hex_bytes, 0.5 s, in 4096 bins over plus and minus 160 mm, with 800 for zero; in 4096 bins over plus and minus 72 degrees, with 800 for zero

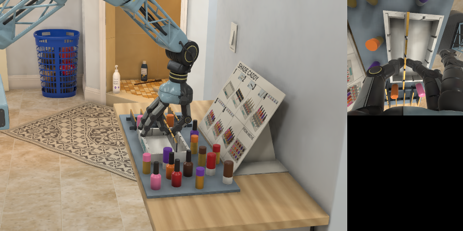R 12 655 1652, -10 99 0, -97 -10 -21, 0, tips 0 -13 175, 30 95 176, 0 9 177, -30 95 176. Camera 738, 1 34 94, 100 -4 0

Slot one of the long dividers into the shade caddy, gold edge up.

7F47F189B80181E806FF2800800800800800800800800800800800800
